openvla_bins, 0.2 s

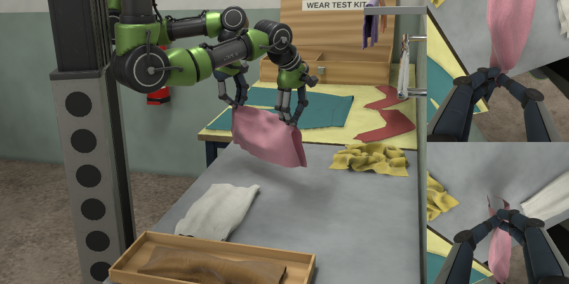R 207 -58 1365, 5 94 33, -79 24 -56, 0, tips 0 -4 145, 12 7 145, -12 7 146. L 68 -116 1552, 27 87 41, -76 45 -47, 0, tips 0 7 145, 12 -6 146, -12 -5 146. Base. Camera 1405, -5 -94 -34

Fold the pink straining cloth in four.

128 128 128 128 128 128 0 128 128 128 128 128 128 128 128 128 128 128 128 128 128 128 0 128 128 128 128 128 128 128 128 128 128 128 110
